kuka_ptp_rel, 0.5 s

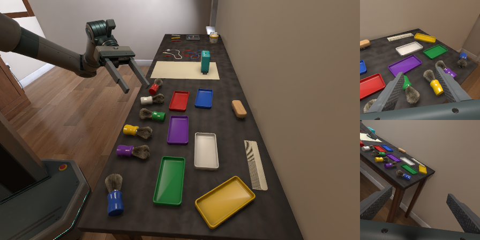R joints 39 24 -22 111 -102 68 -37, 640 -16 194, 31 90 -31, 94 -25 23, 128. L joints -26 41 56 134 -115 71 17, 441 567 141, 86 0 -50, 14 -96 24, 75. Torso joints 631. Camera 938 327 439, -57 50 -65, 66 75 -1

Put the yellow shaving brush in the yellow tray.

R: PTP_REL {A1 -0.01, A2 0.02, A3 0.02, A4 0.06, A5 0.00, A6 0.01, A7 0.03}
L: PTP_REL {A1 8.08, A2 13.35, A3 -18.01, A4 0.99, A5 -7.45, A6 14.24, A7 24.64}
